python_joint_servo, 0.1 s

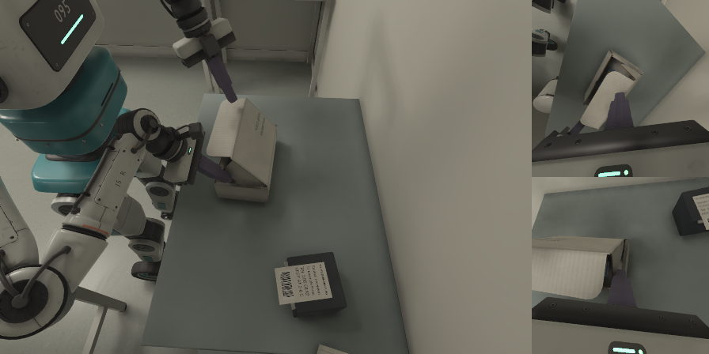R joints 53 50 -75 135 35 -83 89, 424 -142 109, 51 13 -85, -9 -98 -20, 0. L joints 104 30 -99 121 -101 72 38, 434 36 223, 34 -18 -92, 79 58 18, 0. Torso joints 407. Base. Camera 537 -519 703, -1 54 -84, 100 3 0
right.servo_j([0.924, 0.874, -1.302, 2.352, 0.613, -1.447, 1.547])
right.gripper.move(0.000)
left.servo_j([1.818, 0.528, -1.720, 2.109, -1.765, 1.263, 0.663])
left.gripper.move(0.000)
torso.move(0.407)
base.move(0.000, 0.000, 0.000)

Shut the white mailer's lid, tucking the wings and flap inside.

right.servo_j([0.923, 0.875, -1.302, 2.351, 0.613, -1.444, 1.546])
left.servo_j([1.829, 0.392, -1.738, 1.993, -1.680, 1.247, 0.237])
left.gripper.move(0.040)
